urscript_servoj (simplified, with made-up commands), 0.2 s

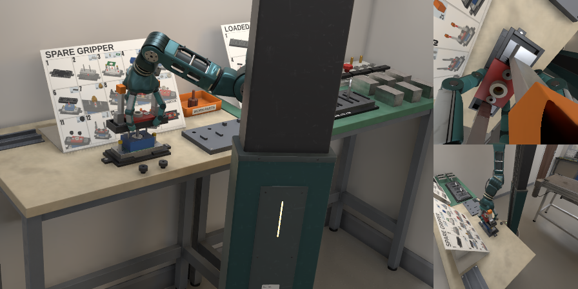R joints -79 3 111 -29 -86 -136, 200 336 115, 0 0 -100, -87 -50 0, 72, tips 0 -47 155, 38 22 154, -36 21 155. Torso joints 836. Base. Camera -1447 372 821, 90 -14 -42, -12 -99 8
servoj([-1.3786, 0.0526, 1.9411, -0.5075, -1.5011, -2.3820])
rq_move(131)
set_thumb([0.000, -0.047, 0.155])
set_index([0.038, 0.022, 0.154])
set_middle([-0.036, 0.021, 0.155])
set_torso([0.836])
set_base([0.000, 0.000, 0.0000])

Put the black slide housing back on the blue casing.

servoj([-1.3831, 0.0449, 1.9396, -0.5128, -1.4909, -2.3733])
rq_move(157)
set_thumb([0.000, -0.017, 0.148])
set_index([0.022, 0.012, 0.150])
set_middle([-0.021, 0.011, 0.150])
set_base([0.000, 0.000, 0.0003])
